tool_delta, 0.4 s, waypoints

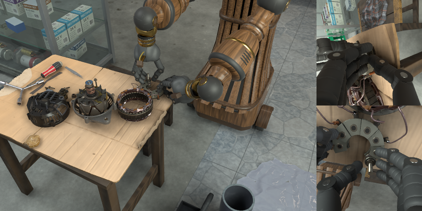R -50 699 915, 0 100 0, -98 0 18, 22, tips 0 -21 145, 23 19 146, 0 19 147, -23 19 147. L 14 716 857, -55 54 64, 34 84 -42, 0, tips 0 7 144, 23 -4 146, 0 -7 147, -23 -8 148. Camera 1242, -1 68 74, 100 2 0

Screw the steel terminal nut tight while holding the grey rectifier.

R498500500500500408501t500499500i500499500m500500500r500500500 L500501500499501499500t500498500i500501500m500505498r500504498
